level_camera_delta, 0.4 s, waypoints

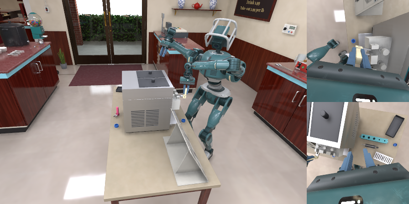R 92 447 1547, -35 91 -23, -55 0 84, 33. L 277 646 1226, -3 99 -17, -99 -1 12, 13. Base. Camera 944, 2 52 86, 100 -3 0

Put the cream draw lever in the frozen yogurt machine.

R500500500 L493499500500496500487 B500500500
